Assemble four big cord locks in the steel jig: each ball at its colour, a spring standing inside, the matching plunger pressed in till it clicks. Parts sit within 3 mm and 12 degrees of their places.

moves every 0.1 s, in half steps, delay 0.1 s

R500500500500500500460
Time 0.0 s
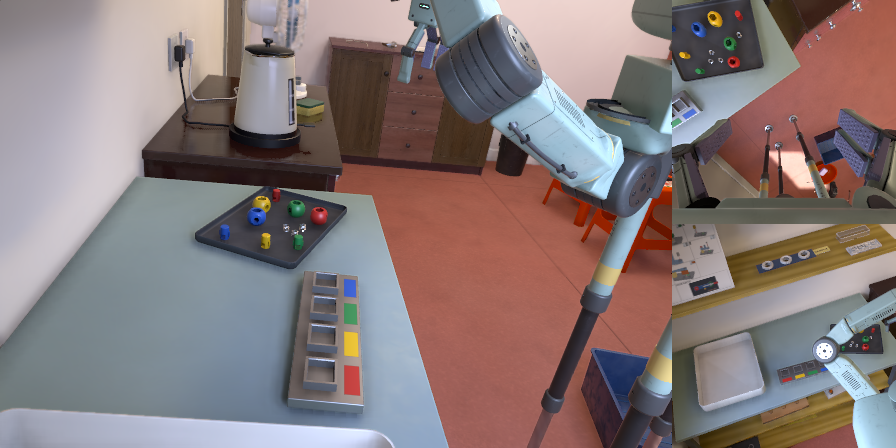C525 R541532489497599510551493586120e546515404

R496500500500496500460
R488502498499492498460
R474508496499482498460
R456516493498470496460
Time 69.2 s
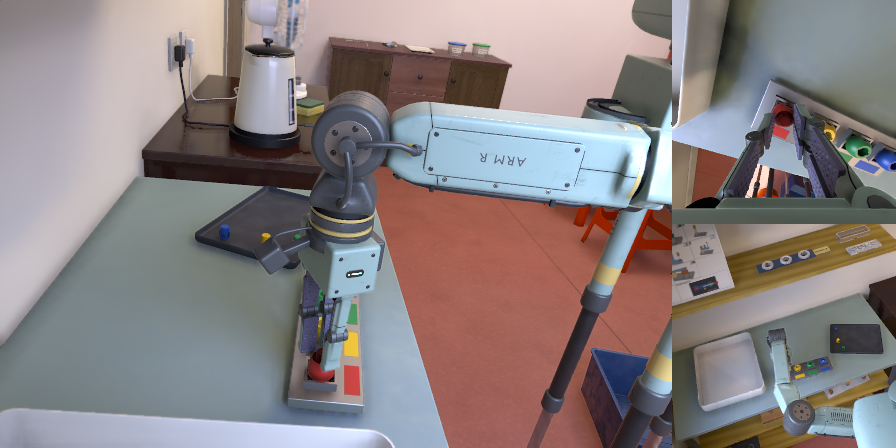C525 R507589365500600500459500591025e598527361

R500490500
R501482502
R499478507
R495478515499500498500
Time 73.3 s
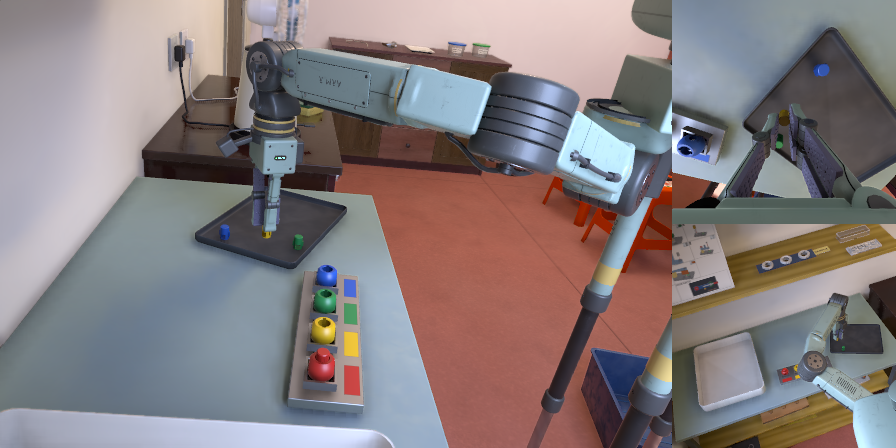C525 R482587441500600500462500593013e554526387

R530470422500532500500
R535488407500538500500
R539496397499542498500
R542500398499544498500
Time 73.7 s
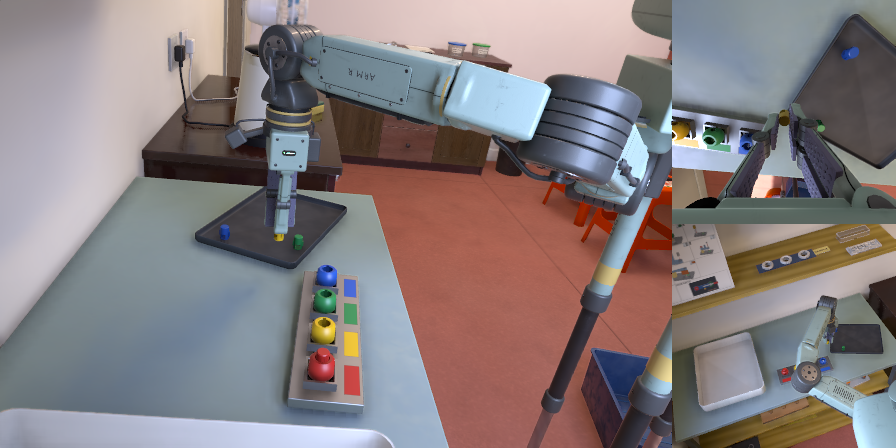C525 R489581424499600500486500599013e564524378

R542502398500544500500
R541500396500544500500
R540500399499542498500
R537500402497540499500
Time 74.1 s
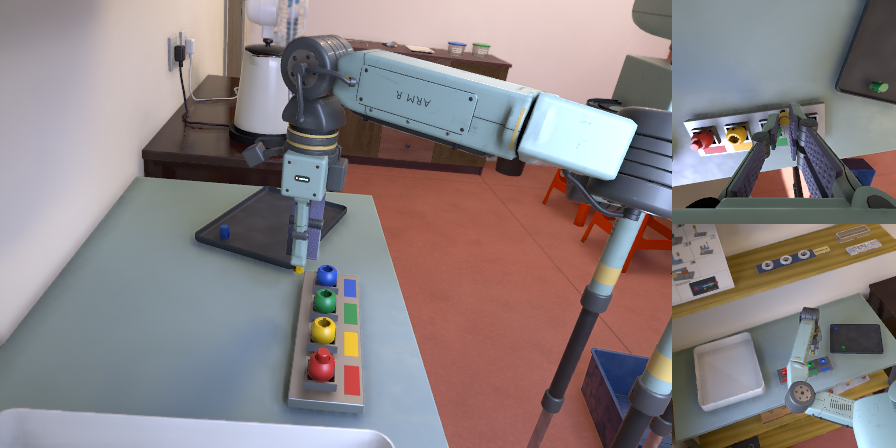C525 R498581402500600501519499598013e580527367

R535502407498538501500
R531506424500532500500
R523508442499526498500
R512508467499516498500
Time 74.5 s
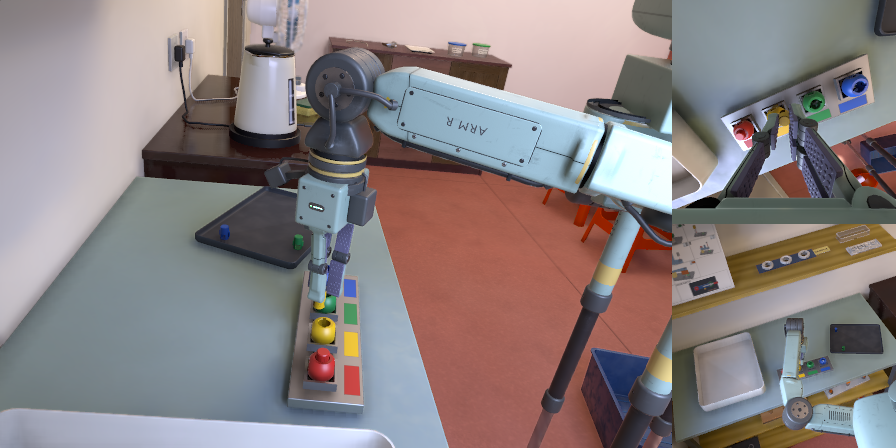C525 R506582384500600501543500590013e592531361

R505508487
R501506497
hold
hold
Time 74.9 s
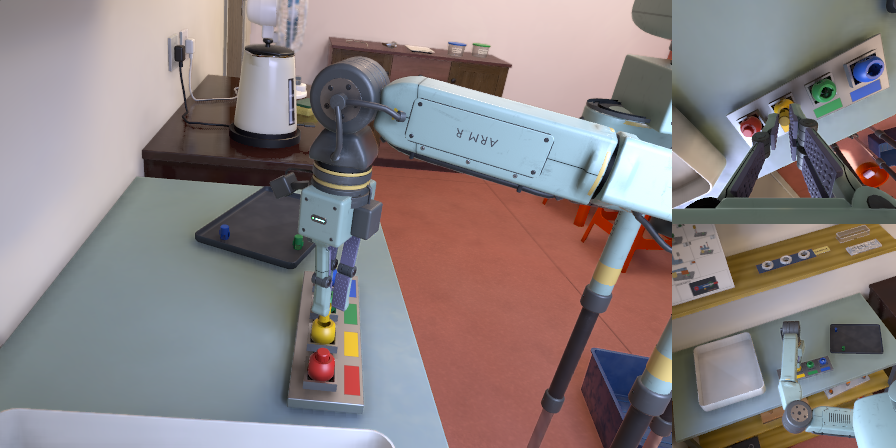C525 R507583381500600500548500588013e594532360

hold
R500500500500502500500
R501502502500504500500
R501506502500504500500
R501510502
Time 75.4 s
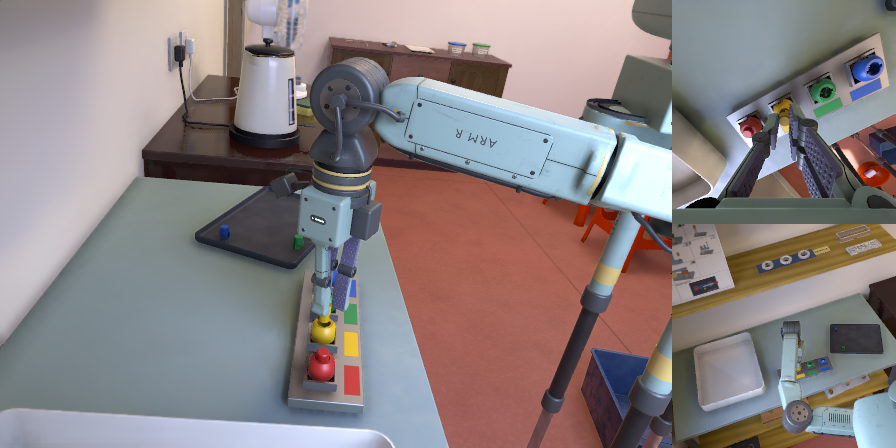C525 R507583381500600500549500587013e594533360

R500512500
R500512500
R500512500
R500512500
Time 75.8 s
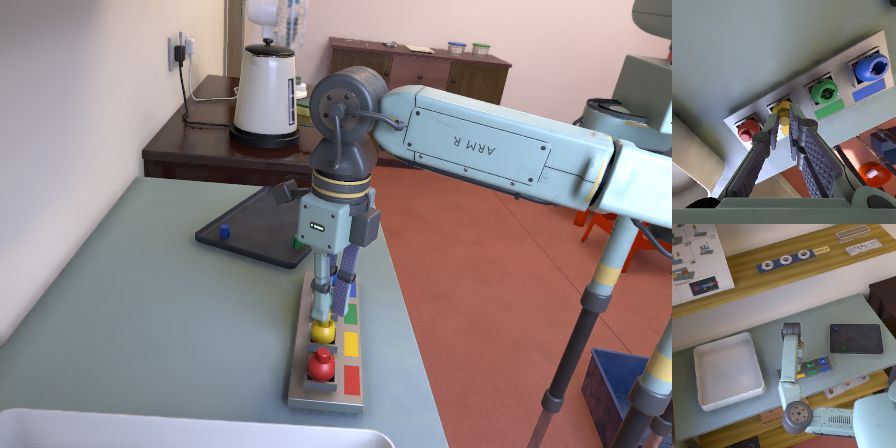C525 R507586381500600500550500587013e594534360

R500512500
R500512500
R500512500
R500512500
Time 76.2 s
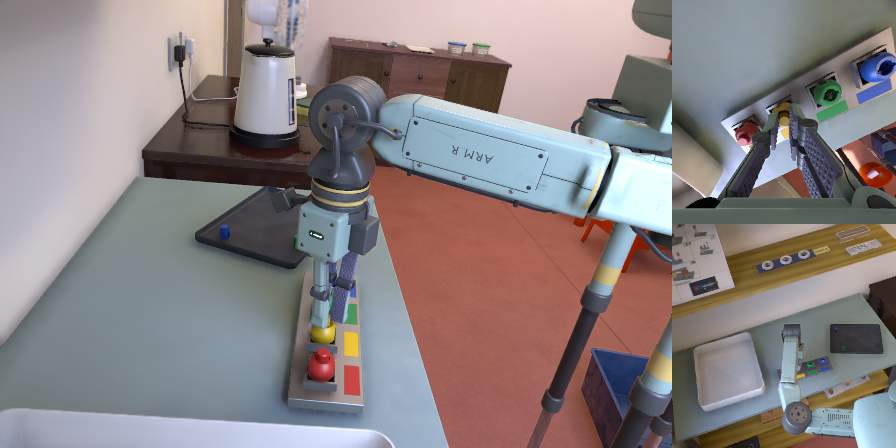C525 R507588381500600500549500587013e594535360

R500518500
R500522500
R498524501
R498530501
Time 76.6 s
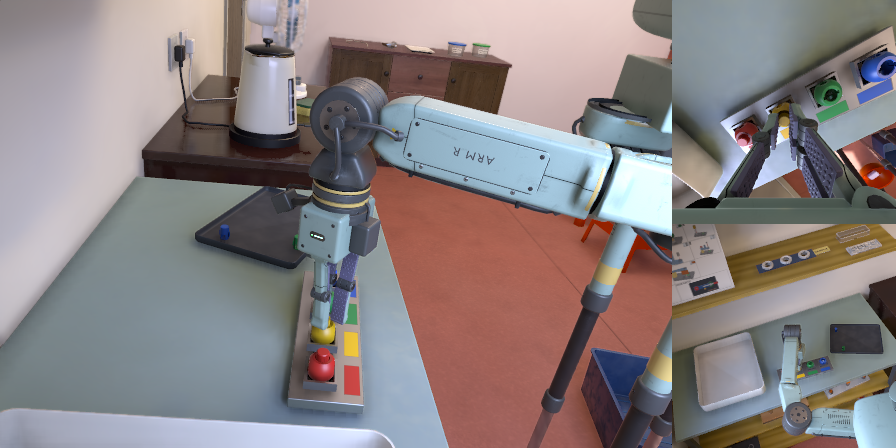C525 R507588381500600500549500587013e594535360

R497502499
hold
R500504500
hold
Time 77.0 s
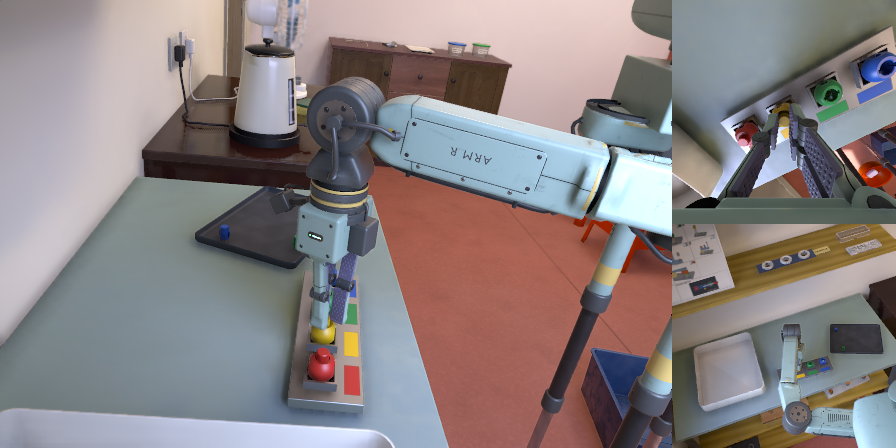C525 R507588381501600500549499587013e594535360

hold
hold
R500500500
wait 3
R500500500500500500512
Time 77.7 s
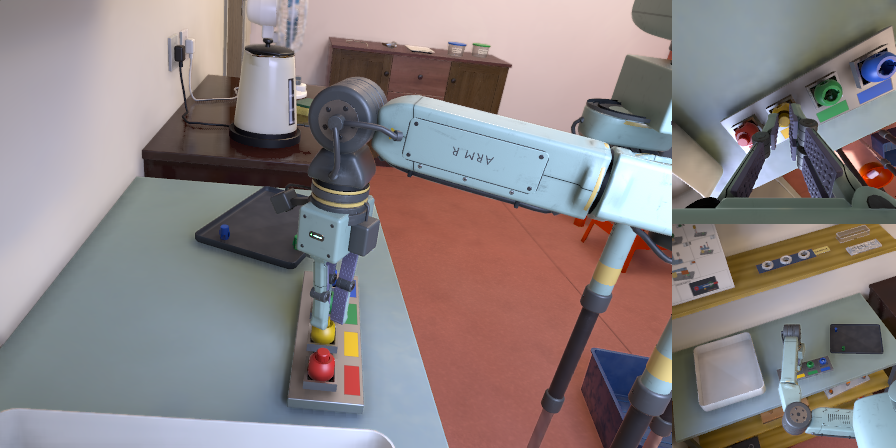C525 R507588381500600500549500587013e594535360

hold
hold
hold
hold
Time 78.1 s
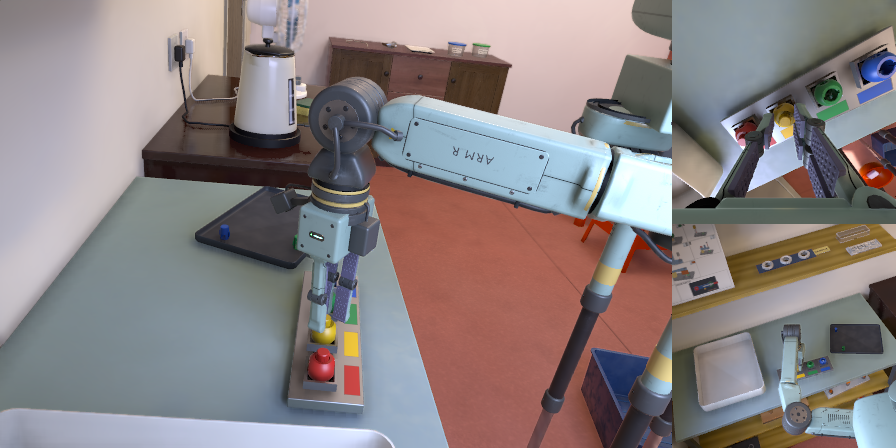C525 R507588381500600500549500587025e594535360

R500496500
R499488503
R498480505
R498476510500502500500
